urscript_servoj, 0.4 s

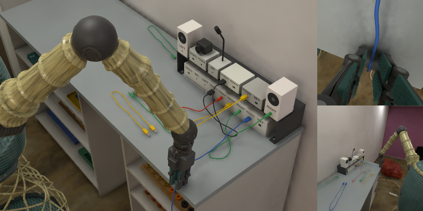R joints 154 35 -32 116 -33 -33 -20, 464 -633 873, -14 -1 -99, 9 -100 0, 20. Torso joints 613. Base. Camera -214 -1402 2202, 45 57 -68, 76 -65 -4
servoj([2.6890, 0.6062, -0.5670, 2.0255, -0.5842, -0.5704, -0.3454])
rq_move(209)
set_torso([0.613])
set_base([0.000, 0.000, 0.0000])

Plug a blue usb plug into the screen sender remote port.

servoj([2.6756, 0.6036, -0.5639, 2.0240, -0.5861, -0.5618, -0.3407])
rq_move(231)
set_base([0.000, 0.000, -0.0003])
